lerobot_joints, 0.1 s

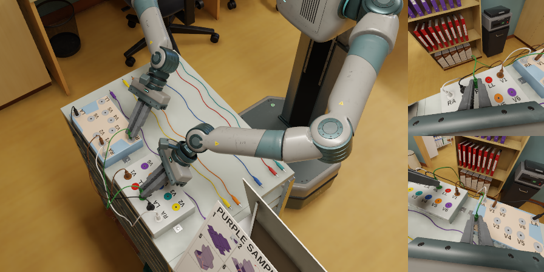R joints 81 26 -101 97 35 -58 76, 772 -51 79, 68 19 -71, 26 -96 0, 11. L joints 81 32 -99 83 45 -44 59, 850 155 78, 68 -18 -71, -25 -97 0, 11. Torso joints 739. Base. Camera 1055 734 1241, -33 -45 -83, -81 59 0
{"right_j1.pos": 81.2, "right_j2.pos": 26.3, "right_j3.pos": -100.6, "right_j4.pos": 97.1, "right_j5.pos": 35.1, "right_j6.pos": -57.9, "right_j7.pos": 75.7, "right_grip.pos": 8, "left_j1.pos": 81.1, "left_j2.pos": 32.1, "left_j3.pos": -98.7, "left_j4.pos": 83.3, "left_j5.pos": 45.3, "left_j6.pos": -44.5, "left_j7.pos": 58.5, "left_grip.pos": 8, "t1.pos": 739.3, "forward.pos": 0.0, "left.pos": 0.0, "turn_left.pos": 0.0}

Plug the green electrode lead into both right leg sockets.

{"right_j1.pos": 80.7, "right_j2.pos": 26.2, "right_j3.pos": -100.6, "right_j4.pos": 96.7, "right_j5.pos": 34.6, "right_j6.pos": -57.6, "right_j7.pos": 75.7, "right_grip.pos": 0, "left_j1.pos": 80.6, "left_j2.pos": 31.9, "left_j3.pos": -98.7, "left_j4.pos": 82.8, "left_j5.pos": 45.0, "left_j6.pos": -44.1, "left_j7.pos": 58.5, "left_grip.pos": 0, "t1.pos": 739.3, "forward.pos": -0.1, "left.pos": 0.0, "turn_left.pos": 0.0}
